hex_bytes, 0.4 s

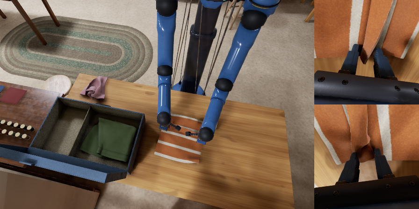R 43 1139 473, 8 96 25, -30 26 -92, 34. L 261 1139 391, 9 95 28, 29 -30 91, 34. Base. Camera 1170, -1 88 48, 100 1 0

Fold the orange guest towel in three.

7FE7EE7EB6957F680165E80480E7E39707F880765B800800800
